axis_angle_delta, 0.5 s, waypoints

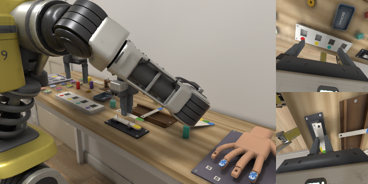R 300 -128 57, 0 0 -100, 99 -11 0, 17. L 341 199 118, 0 0 -100, 0 -100 0, 110. Base. Camera -247 -576 377, 76 56 -33, 59 -81 1

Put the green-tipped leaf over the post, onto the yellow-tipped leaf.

right position: -1.4 0.1 -0.8; rotation: -0.03 0.04 1.00 0.4; gripper: 1.4
left position: 0.0 0.0 0.0
